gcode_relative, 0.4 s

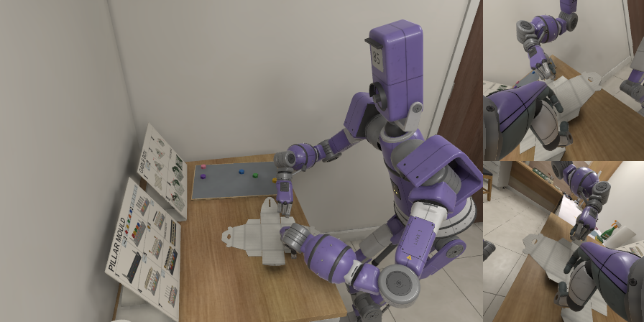R 399 -123 33, 2 9 -100, 23 97 9, 10, tips 18 29 106, 17 65 108, 6 44 74, -10 41 66. L 427 63 32, -1 -9 -100, 9 99 -9, 11, tips 17 -28 106, 18 -65 107, 6 -44 74, -10 -40 66. Base. Camera 690 869 948, -10 -84 -54, -99 13 -3

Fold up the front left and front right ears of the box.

T1 G91 G1 X0.6 Y1.1 Z-9.4 A0.0 B-0.1 C0.2 S9.9
T2 G91 G1 X-0.8 Y-3.8 Z-12.5 A0.0 B0.0 C0.0 S11.0
